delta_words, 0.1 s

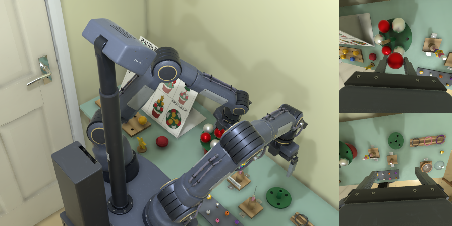R 389 1217 998, 0 100 0, 64 0 -77, 110. L 220 1297 1215, -19 95 25, 57 31 -76, 43. Base. Camera 1497, 1 70 71, 100 -2 0

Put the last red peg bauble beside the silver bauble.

R right 0 L right 35 down 7 away 14 tipaway 0 close 10 B500500500
